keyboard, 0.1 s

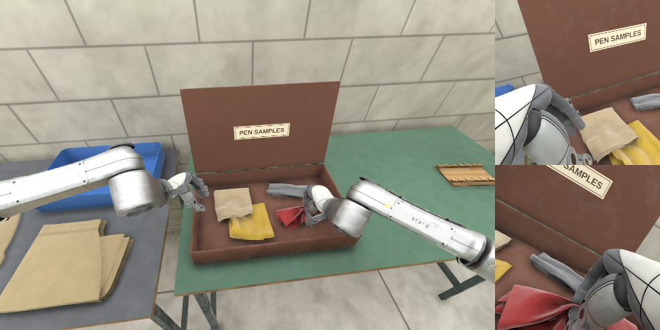R 203 632 455, -14 96 24, -2 -25 97, 0, tips 17 37 123, 20 53 123, 7 49 68, -11 46 60. L -132 517 393, 44 90 5, 12 0 -99, 35, tips 14 -25 134, 25 -76 135, 7 -76 135, -11 -44 72. Base. Camera 1511, 0 69 73, 100 0 0

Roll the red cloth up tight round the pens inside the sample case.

R> d1 f2 s4
